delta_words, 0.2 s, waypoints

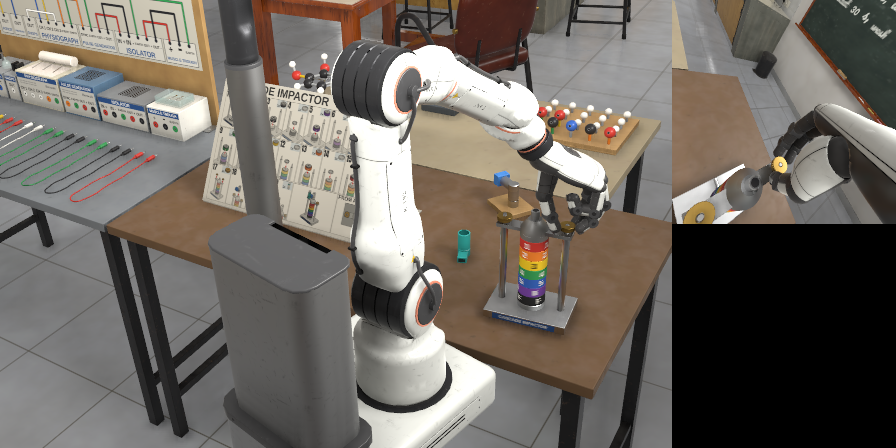R 383 850 1352, -1 100 0, 99 1 11, 23, tips 22 45 176, 34 89 178, 9 89 177, -14 57 93, -30 55 84. Base. Camera 1083, -4 52 85, 100 7 0

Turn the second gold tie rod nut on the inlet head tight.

R up 1 away 1 cw 18 close 16t500506498i499497498m500497499r500500496l501501497 B500500500
